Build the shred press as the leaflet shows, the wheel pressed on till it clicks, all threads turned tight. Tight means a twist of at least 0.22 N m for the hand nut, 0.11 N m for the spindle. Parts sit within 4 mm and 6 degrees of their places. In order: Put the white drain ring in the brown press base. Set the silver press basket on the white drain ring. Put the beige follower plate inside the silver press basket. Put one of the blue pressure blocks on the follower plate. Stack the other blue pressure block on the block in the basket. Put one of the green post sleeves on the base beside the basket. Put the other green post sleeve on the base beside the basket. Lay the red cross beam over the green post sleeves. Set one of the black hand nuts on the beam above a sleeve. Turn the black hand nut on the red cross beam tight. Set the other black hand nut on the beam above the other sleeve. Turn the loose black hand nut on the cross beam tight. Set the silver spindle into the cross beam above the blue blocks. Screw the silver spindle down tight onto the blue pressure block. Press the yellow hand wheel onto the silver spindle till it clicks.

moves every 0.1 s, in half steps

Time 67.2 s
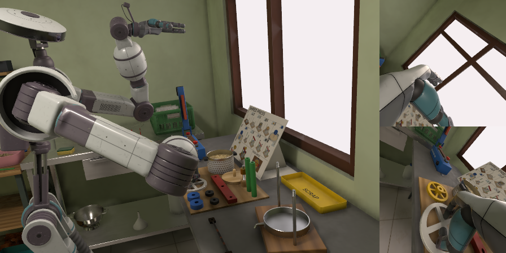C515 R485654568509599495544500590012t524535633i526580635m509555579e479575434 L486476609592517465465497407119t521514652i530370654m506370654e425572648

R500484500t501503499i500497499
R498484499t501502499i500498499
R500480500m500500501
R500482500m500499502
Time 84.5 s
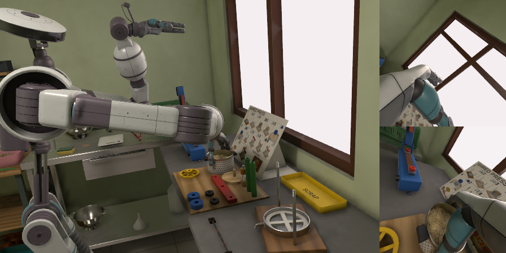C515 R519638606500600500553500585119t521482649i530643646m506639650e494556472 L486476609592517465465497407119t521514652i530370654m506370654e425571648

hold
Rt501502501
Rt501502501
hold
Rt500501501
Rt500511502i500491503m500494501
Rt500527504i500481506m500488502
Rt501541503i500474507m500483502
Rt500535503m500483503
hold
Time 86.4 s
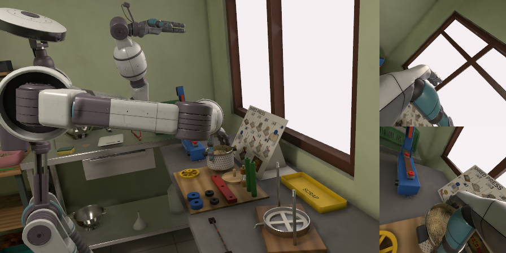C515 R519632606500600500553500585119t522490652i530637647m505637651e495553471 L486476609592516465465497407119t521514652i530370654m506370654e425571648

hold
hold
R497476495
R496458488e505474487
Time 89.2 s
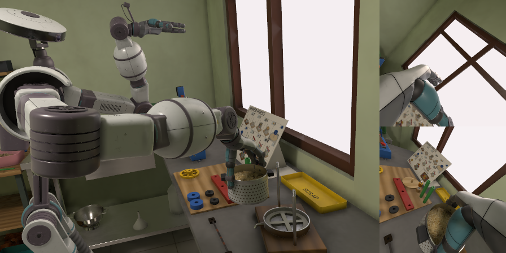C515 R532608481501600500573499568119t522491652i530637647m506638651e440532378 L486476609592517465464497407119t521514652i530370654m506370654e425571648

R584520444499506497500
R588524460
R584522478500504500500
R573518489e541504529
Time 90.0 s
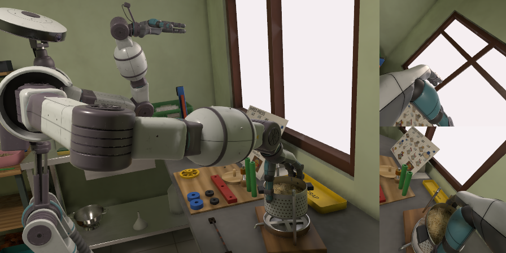C515 R560619471501600500576500565119t522491652i530637647m506638651e453535387 L487476609592517465465497407119t521514652i530370654m506370654e425571648

R499512502
R499510502
R499504502501500498500
hold
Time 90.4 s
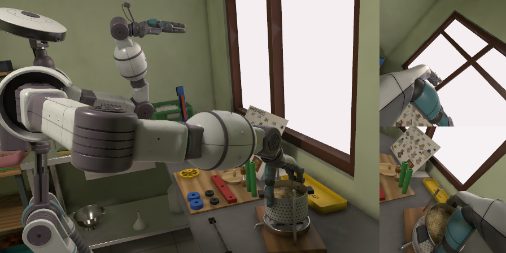C515 R560622472501600500576499565119t522491652i530637647m506638651e454536387 L487476609592517465465497407119t521514652i530370654m506370654e425571648

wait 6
R497492501
hold
hold
hold
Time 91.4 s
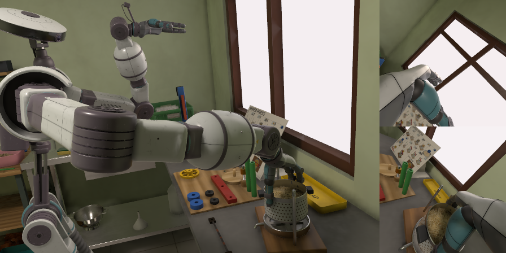C515 R560622472501600500576499565119t522491652i530637647m506638651e454536387 L487476609592517465465497407119t521514652i530370654m506370654e425571648

R499510502497500501500
R501524503497500503500
R499526502497500503500
R500518500
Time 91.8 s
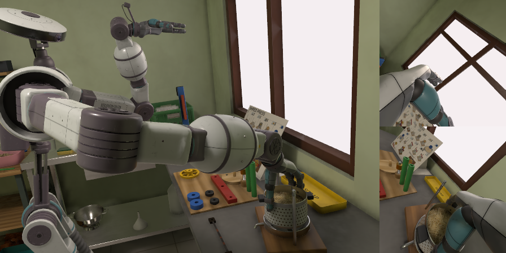C515 R560627472499600498576502565119t522491652i530637647m506638651e455537389 L487476609592517465465497407119t521514652i530370654m506370654e425572648

R499516502
R497518501
R498512499
hold
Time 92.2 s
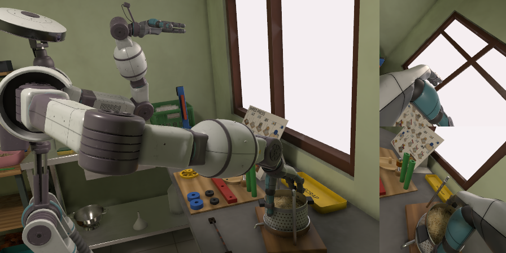C515 R560631472500600498576501565119t522491652i530637647m506638651e456539390 L486476609592517465465497407119t521514652i530370654m506370654e425571648

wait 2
R499500502t500517503i499490504m500491502
R499498502t500501500i500500501m500500501
Rt500499500i500501500m500501500
Ri500499499m500500499
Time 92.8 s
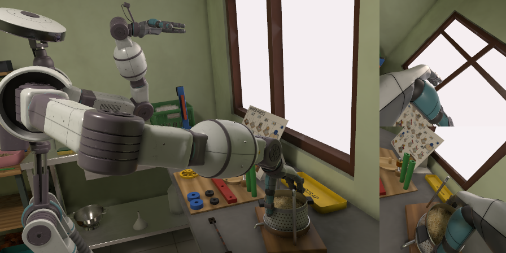C515 R560631472500600499576501565119t522489651i530640647m506640651e456539390 L486476609592517465465497407119t521514652i530370654m506370654e425572648

Ri500499499m500501498
Rt500501501i500501499
Rt500498500i500506496m500505496
R500496500t500492498i500513491m500508494
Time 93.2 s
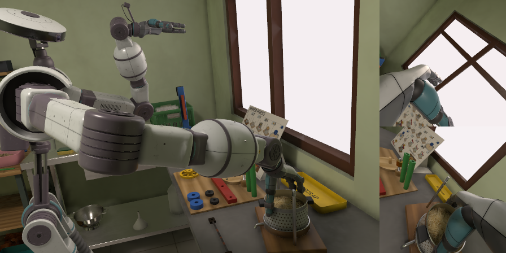C515 R560631472500600498576502565119t522487652i530641645m506642648e456539390 L486476609592517465465497407119t521514652i530370654m506370654e425572648

R500484500t500485494i500516488m500510492
R500470500t500484491i500514489m500510492
R500458500t504488492m500505495
R500454500t501495495i500502498m500501499
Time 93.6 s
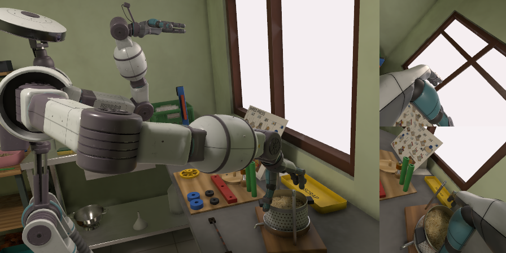C515 R560627472500600498576502565119t522472645i530657633m506652640e455537389 L486476609592517465465497407119t521514652i530370654m506370654e425572648

R501452498t499499498i500499501m500498501
R500452500i500498503m500497503e494482494
R500458500i500497503m500497503
R500466500t499500500i500497503m500497503
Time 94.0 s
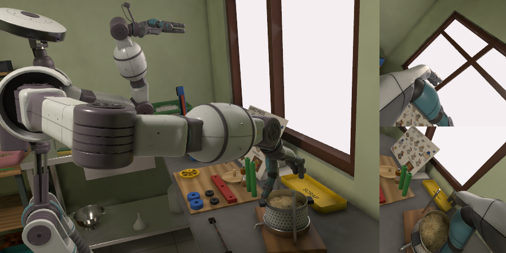C515 R560616472500600498576501565119t522469641i530657634m506650641e454534388 L486476609592516465465497407119t521514652i530370654m506370654e425572648

R500482500i500497502m500497502
Ri500497502m500497502
Ri500497502
Ri500497503
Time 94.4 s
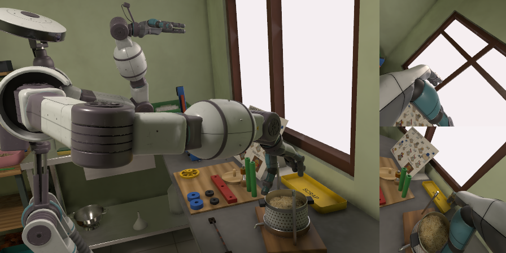C515 R560613472500600498576502565119t521469642i530653637m506647644e454534387 L486476609592517465465497407119t521514652i530370654m506370654e425572648

Ri500497503
Rt500501500i500497503
Ri500497502
Ri500497502
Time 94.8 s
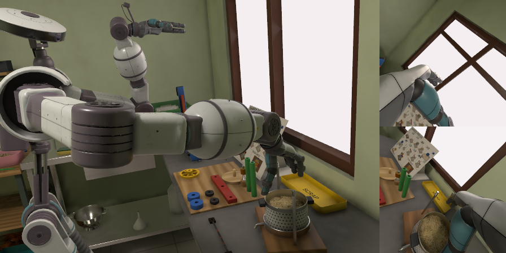C515 R560613472500600498576502565119t521470642i530649640m506646644e454534387 L486476609592517465465497407119t521514652i530370654m506370654e425572648

Ri500497502m500499500
Rt500503503i497494505m500481504
Rt500508507i494489509m500437492
Rt497514509i493481511m502418465
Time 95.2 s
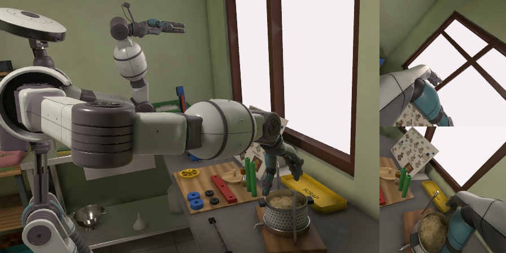C515 R560613472500600498576502565119t521475647i525641648m505601643e454534387 L486476609592517465465497407119t521514652i530370654m506370654e425572648

Rt503513507i495486507m503435448
Rt501509503
Rm501493485
Rm500498494
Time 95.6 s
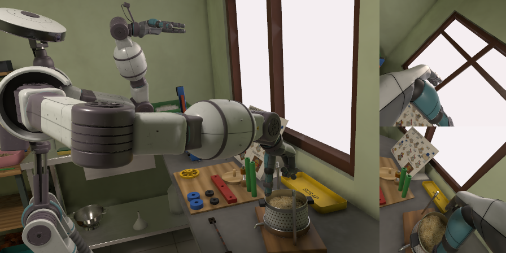C515 R560613472500600498576502565085t522487652i522630653m508555597e454534387 L486476609592517465465497407119t521514652i530370654m506370654e425572648

Rm500499496
hold
hold
R500496500t500502501i500496501
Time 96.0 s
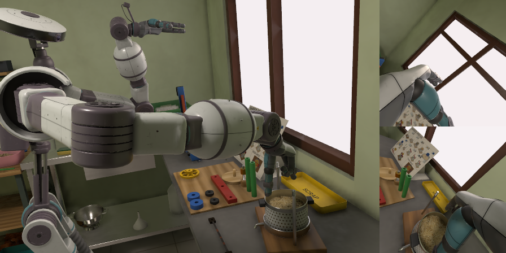C515 R560613472500600498576502565085t522486651i522630653m508554593e454534387 L486476609592517465465497407119t521514652i530370654m506370654e425572648

R499478502501502498500t500510502i500489502
R496458507501506496500t500514502i500487502
R490440518508512490500t499515501i499488501
R484432528513518481500t499511500i499489500
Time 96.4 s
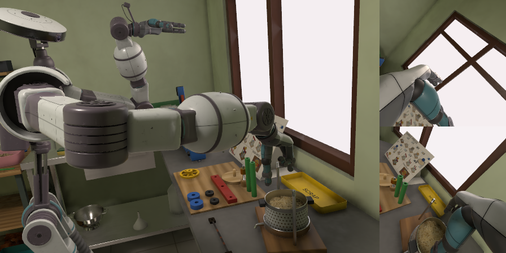C515 R559604475505600502580495560062t521502654i521614655m508554593e451533385 L487476609592517465464497407119t521514652i530370654m506370654e425571648

R479438537515520475500t500510500i500489500
R476452547517520476500t500510500i500489500
R476464553520520477500t500511500i500490500
R475472555522522478500t500510500i500490500
